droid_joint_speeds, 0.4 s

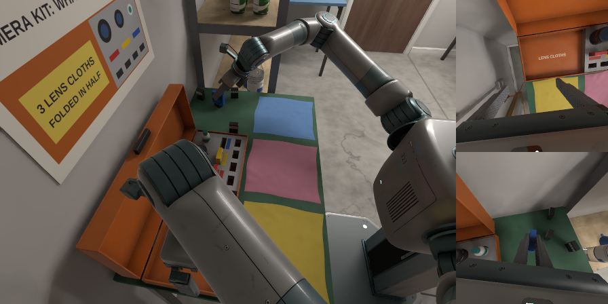R joints 119 49 -106 103 -104 82 -105, 717 -348 927, 53 -21 -82, -37 -93 0, 15. L joints 130 37 -110 81 -60 101 -139, 622 282 1019, 0 0 -100, 0 -100 0, 128. Torso joints 463. Base. Camera 535 423 1503, 12 -64 -76, -99 -16 -2

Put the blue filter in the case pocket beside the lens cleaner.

[0.00, -0.33, -0.01, -0.05, 0.08, 0.40, 0.81, 0.90, 0.00, 0.00, 0.00, 0.00, 0.00, 0.00, 0.00, 0.00, 0.000, 0.000, 0.000, 0.000]
